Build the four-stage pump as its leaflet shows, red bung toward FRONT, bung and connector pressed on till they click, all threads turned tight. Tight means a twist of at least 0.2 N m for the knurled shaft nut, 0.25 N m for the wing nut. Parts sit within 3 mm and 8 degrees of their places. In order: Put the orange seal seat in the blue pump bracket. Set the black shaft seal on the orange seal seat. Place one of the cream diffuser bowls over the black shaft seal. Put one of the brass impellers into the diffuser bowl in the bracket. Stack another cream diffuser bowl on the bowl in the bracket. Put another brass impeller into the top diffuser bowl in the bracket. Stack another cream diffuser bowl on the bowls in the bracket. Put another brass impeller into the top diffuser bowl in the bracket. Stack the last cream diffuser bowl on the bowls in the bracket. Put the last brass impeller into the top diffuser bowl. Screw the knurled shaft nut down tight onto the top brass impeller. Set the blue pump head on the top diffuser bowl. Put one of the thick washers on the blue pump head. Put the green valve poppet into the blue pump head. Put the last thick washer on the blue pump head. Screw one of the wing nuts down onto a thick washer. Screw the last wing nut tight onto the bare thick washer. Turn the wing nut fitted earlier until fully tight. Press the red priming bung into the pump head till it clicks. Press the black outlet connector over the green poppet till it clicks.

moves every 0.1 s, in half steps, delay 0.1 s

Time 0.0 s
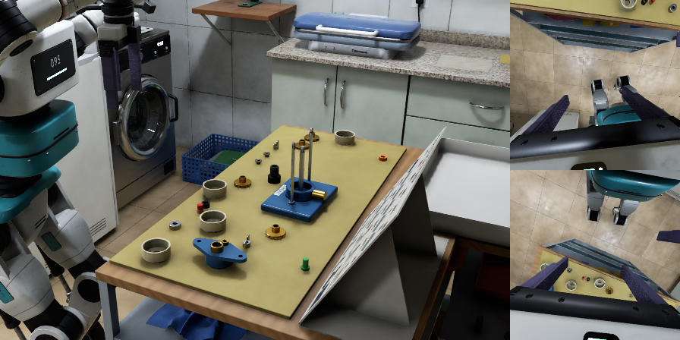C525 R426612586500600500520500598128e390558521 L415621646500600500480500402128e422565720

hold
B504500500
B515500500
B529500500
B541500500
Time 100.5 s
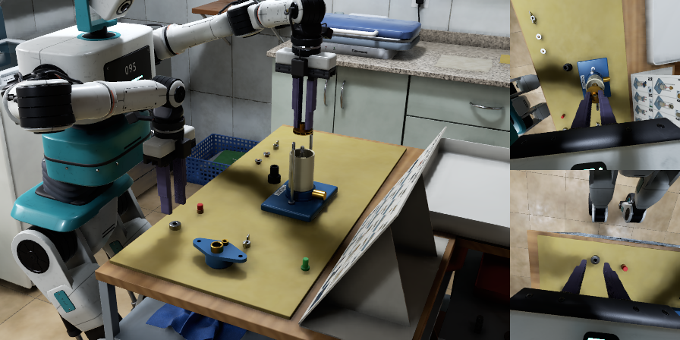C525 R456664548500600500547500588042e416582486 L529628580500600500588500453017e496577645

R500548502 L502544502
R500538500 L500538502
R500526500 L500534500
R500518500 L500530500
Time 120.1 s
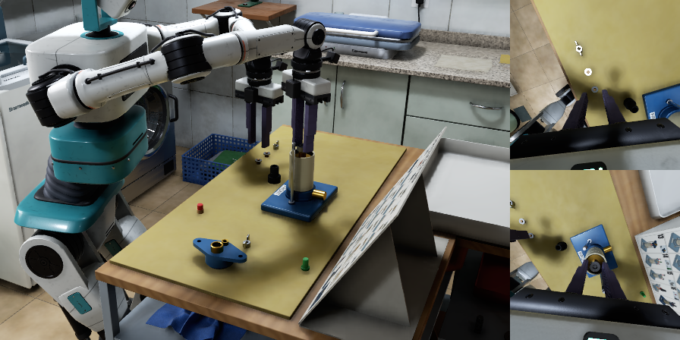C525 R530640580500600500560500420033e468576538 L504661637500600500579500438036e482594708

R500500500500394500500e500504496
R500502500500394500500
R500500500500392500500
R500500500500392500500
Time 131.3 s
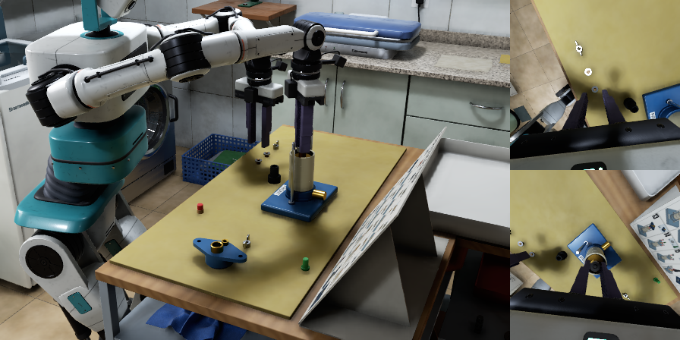C525 R529641580499600500525500403024e467575538 L504661637500600500579500438036e482593708

R502500500500608500500
R502500500500608500500
R502500500498608500500
R502500500498608500500
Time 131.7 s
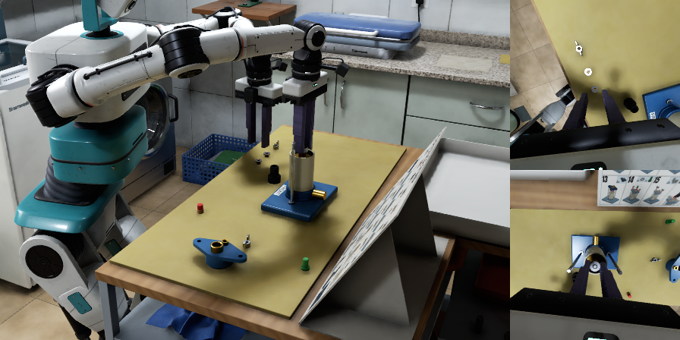C525 R529641580499600501436500423024e467573539 L504661637500600500579500438036e482594708

R502500500498608500500e492482510
R502500500498608500500
R502500500498608500500
R502500500498608500500
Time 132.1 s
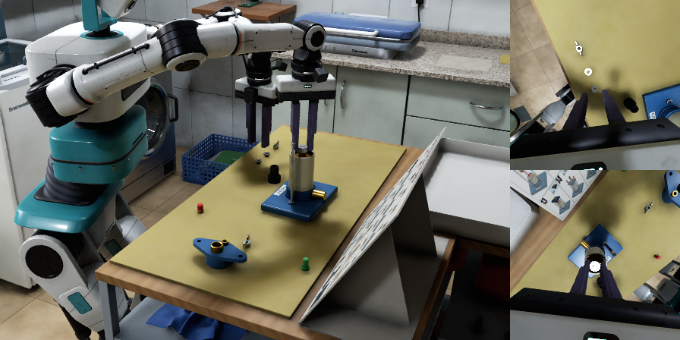C525 R530641580500600501400500496024e466570541 L504661637500600500579500438036e482593708

R502500500500608500500
R502500500500600500510
R502500500500560500509
hold
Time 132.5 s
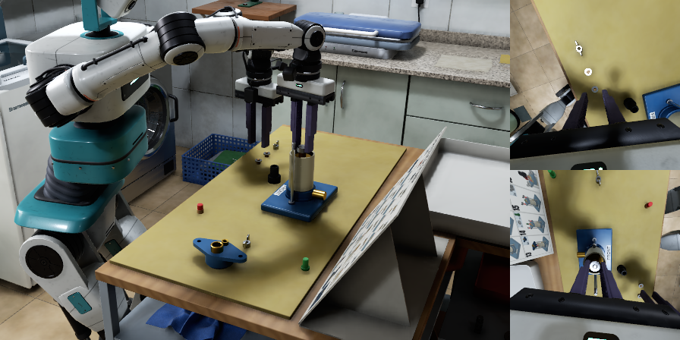C525 R530641580500600500425500566024e465567542 L504661637500600500579500438036e482593708

R500500500
hold
hold
hold
hold
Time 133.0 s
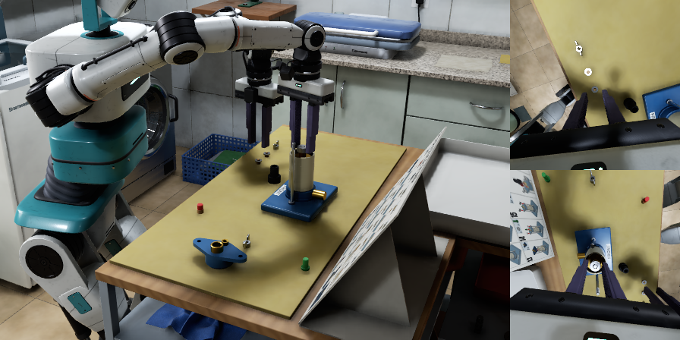C525 R530641580500600500426500568033e465567543 L504661637500600500579500438036e482593708

hold
R500500500500456500500
R500500500500414500500
R500502498500402500500
R500500500500400500500
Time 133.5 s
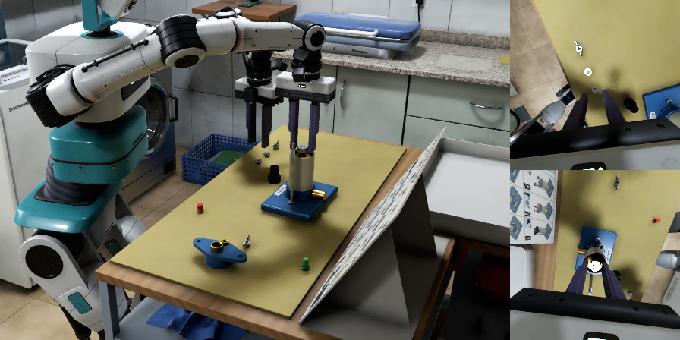C525 R530641580500600501405500532033e465568542 L504661637500600500579500438036e482593708

R500500500500400500500
R500500500500402500500e502508496
R500500500500402500500
R500500500500400498500
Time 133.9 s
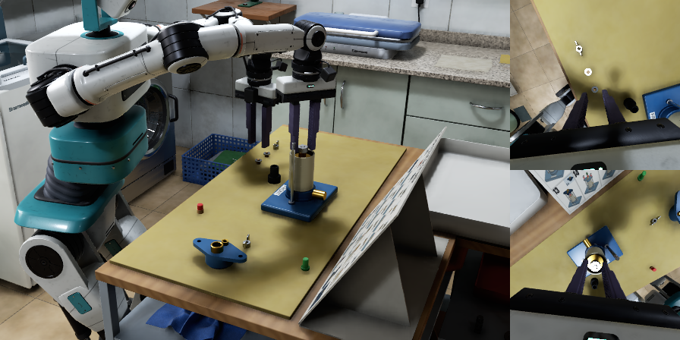C525 R530641580499600500410500457033e466571540 L504661637500600500579500438036e482594708

R500500500500400498500
R500500500500402500500
R500500500500402500500
R500500500500400500500
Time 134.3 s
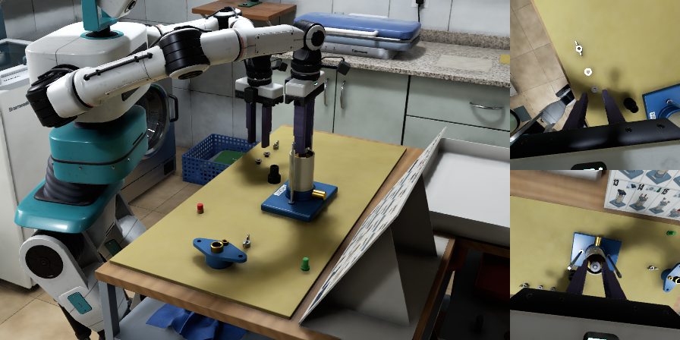C525 R530641580500600500465500406033e467573539 L504661637500600500579500438036e482594708

R500500500500400500500
R500500500500402500500e502504500
R500502500500402500500
R500500500500400500500
